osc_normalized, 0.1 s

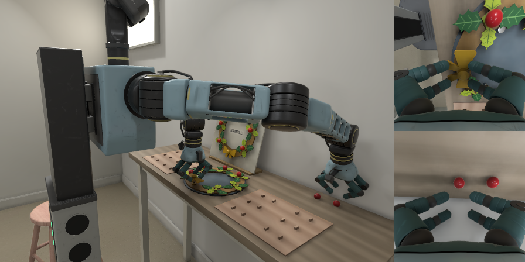R 623 -418 29, 29 3 -96, -8 100 1, 29, tips 19 -22 109, 19 23 109, -19 22 109, -19 -22 109. L 284 -60 26, 0 1 -100, 100 0 0, 27, tips 19 21 108, 19 -22 109, -19 -22 109, -19 22 109. Base. Camera -178 -749 397, 56 80 -22, 82 -57 1

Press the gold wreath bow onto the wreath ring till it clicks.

[0.006, -0.001, -0.010, -0.003, 0.005, -0.009, 0.47, 0.000, 0.000, 0.000, 0.000, 0.000, 0.000, 0.000, 0.000, 0.000, 0.000, 0.000, 0.000, 0.000, -0.005, -0.012, 0.000, 0.000, 0.000, 0.78, 0.000, 0.000, 0.000, 0.000, 0.000, 0.000, 0.000, 0.000, 0.000, 0.000, 0.000, 0.000, 0.000, 0.000, 0.000]
